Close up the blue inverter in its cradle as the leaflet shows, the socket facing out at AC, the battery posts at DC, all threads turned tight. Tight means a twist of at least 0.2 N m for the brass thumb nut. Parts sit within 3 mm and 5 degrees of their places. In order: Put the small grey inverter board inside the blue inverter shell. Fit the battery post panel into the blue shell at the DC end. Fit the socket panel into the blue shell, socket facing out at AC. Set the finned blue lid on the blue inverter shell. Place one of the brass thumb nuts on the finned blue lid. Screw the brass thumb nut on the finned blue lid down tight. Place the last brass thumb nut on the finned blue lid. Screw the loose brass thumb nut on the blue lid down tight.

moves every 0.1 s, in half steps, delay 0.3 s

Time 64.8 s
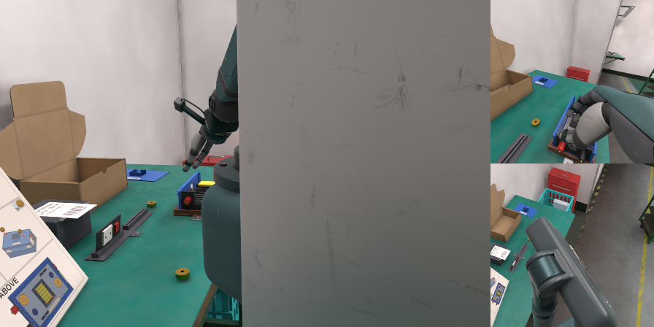C515 R471565474447584513516495599028t515526624i521568626m504568625e527471374

R474502467512476480500
R473502468512476480500
R473502468512476480500
R471502467513476482500
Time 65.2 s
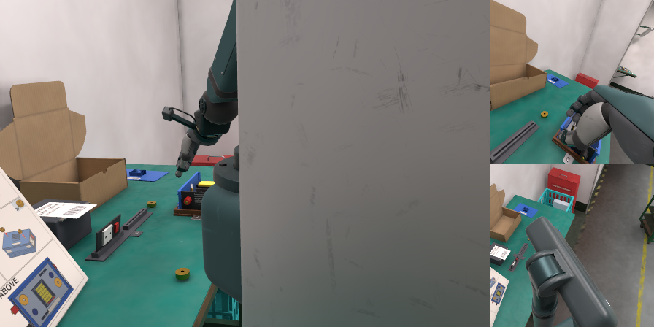C515 R466565467457589512497485599029t515525624i521569626m504569625e525469372

R473504465513476482500
R474504467513476482500
R474502467513476482500
R473502465515476481500
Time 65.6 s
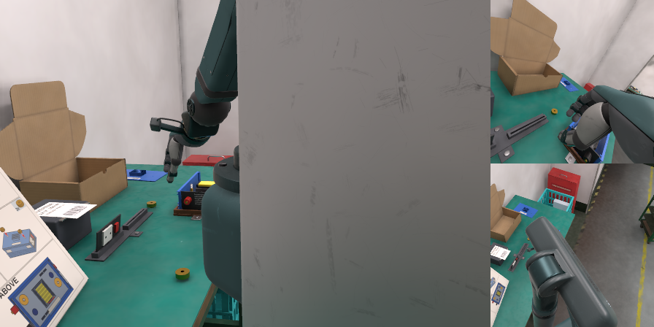C515 R461566460467593514477477595029t515525624i521569626m504569625e522467369

R474502467515476481500
R471504467513476482500
R473504465513476482500
R474504467516476482500
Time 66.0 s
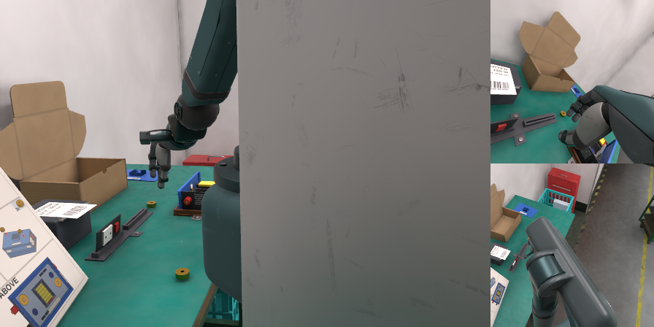C515 R456567453478596519456472586029t515525624i521569626m504569625e519465366

R474502467516476482500
R475504465515476483500
R475504465515476483500
R474504467517476483500
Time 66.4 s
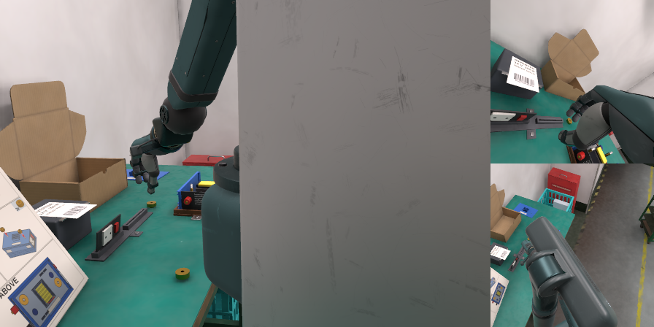C515 R450568447487595527437471572029t515525624i521569626m504569625e515464364

R473504465517476483500
R475504465515476483500
R475504465516476485500
R477504467517476483500
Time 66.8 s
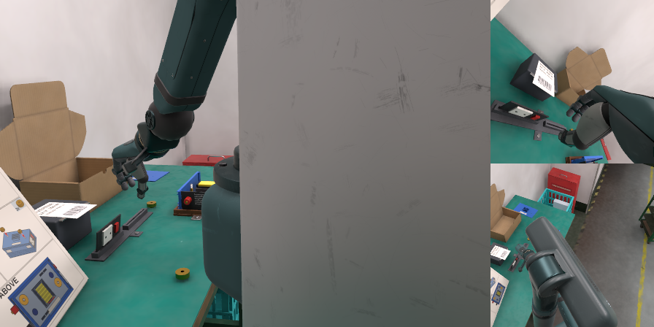C515 R445569440493593537422472556029t515525624i521569626m504569625e512463361

R475506465517476483500
R475506468516478485500
R480510470514480486500
R481520471514482489500
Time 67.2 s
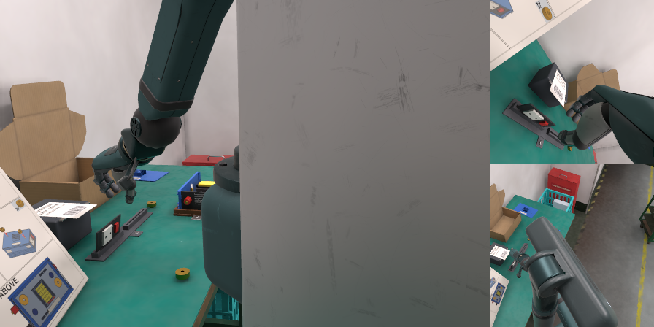C515 R440569433497588548410477537029t515525624i521569626m504569625e509462357

R484528477513484490500
R490532487
R497532494
R500520497500500500500
